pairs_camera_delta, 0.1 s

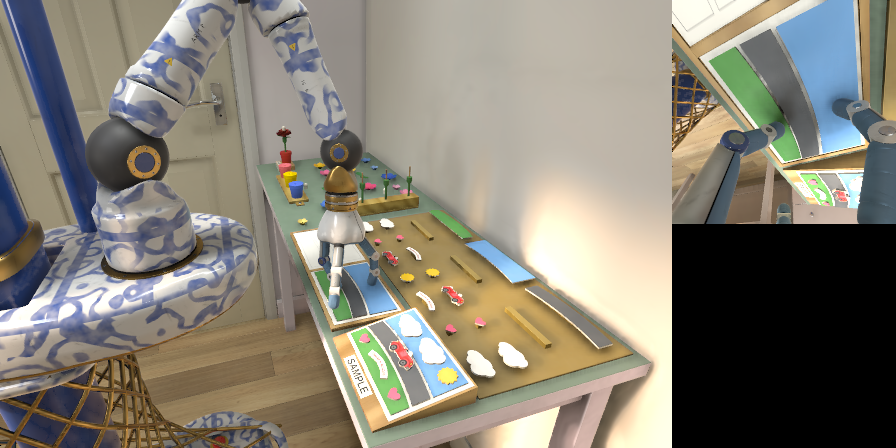R 10 115 777, 0 96 27, 80 16 -58, 106, tips 0 -8 147, 55 33 146, -97 56 127. Base. Camera 470, -3 -90 -44

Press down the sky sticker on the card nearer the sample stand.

position x=-6 y=-12 z=+12 rotation rx=-0.3 ry=-0.3 rz=+0.6 thumb thumb_x=+0 thumb_y=+0 thumb_z=-1 index index_x=+0 index_y=-2 index_z=+1 middle middle_x=+0 middle_y=+0 middle_z=+0 | base forward=+0 left=+0 turn_left=+0.0
